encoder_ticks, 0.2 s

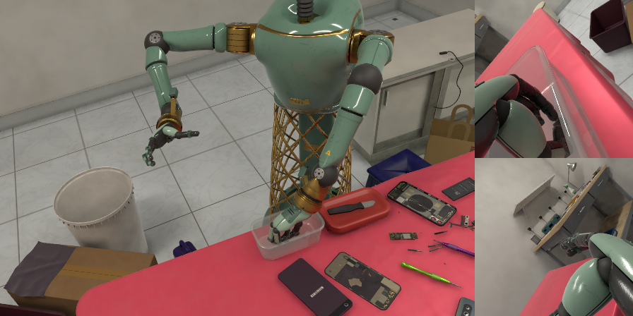R joints 109 70 37 111 106 -44 -104, 480 -197 914, 46 88 14, 88 -47 0, 81, tips 13 -24 96, 18 103 96, 3 103 97. L joints 105 3 16 71 -119 11 79, 511 65 702, 3 -2 -100, -76 65 -3, 3, tips 14 -26 90, 15 -48 92, 5 -36 58. Torso joints 553. Camera 1122 276 1524, -68 -34 -65, -36 93 -10
3289,2841,2473,3310,3251,1552,867,81,13,-24,96,18,103,96,3,103,97,3246,2080,2231,2852,689,2168,2948,3,14,-26,90,15,-48,92,5,-36,58,553

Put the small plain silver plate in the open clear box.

3289,2841,2473,3310,3251,1552,867,81,13,-24,96,18,103,96,3,103,97,3244,2083,2234,2852,689,2166,2944,0,14,-29,89,15,-45,91,5,-36,59,553
